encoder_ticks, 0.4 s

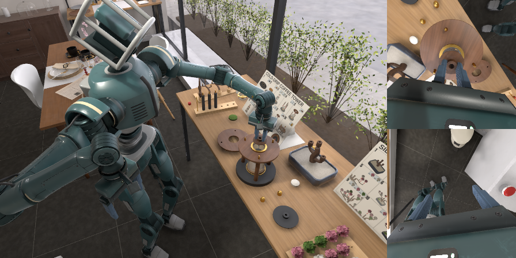R joints 99 95 -73 133 -72 109 48, 268 -369 431, 0 0 -100, -12 -99 0, 97. L joints 66 35 -65 79 -112 96 -62, 540 219 242, 0 0 -100, -98 19 0, 23. Torso joints 493. Base. Camera 651 -659 1053, -34 67 -66, 91 40 -7
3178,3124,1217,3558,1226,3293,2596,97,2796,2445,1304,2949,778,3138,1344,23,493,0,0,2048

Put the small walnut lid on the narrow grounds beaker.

3178,3124,1217,3558,1226,3293,2596,97,2794,2445,1303,2947,776,3134,1343,13,493,0,0,2048
